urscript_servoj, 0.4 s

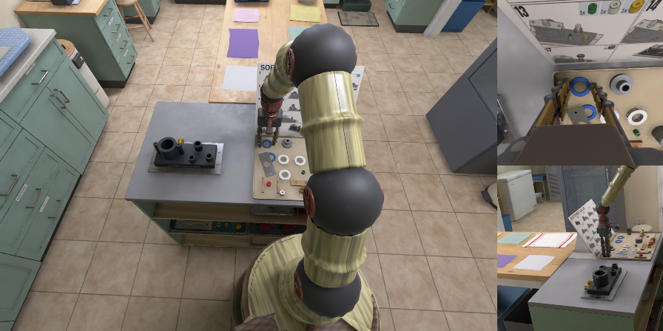R joints 11 27 27 90 0 36 10, 610 -112 25, 0 0 -100, -36 -93 0, 46. Torso joints 266. Camera 43 169 862, 49 -17 -86, -32 -95 0
servoj([0.1928, 0.4785, 0.4643, 1.5628, 0.0028, 0.6364, 0.1737])
rq_move(167)
set_torso([0.266])

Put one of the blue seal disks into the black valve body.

servoj([0.1887, 0.4481, 0.4505, 1.5724, 0.0032, 0.6719, 0.1782])
rq_move(174)
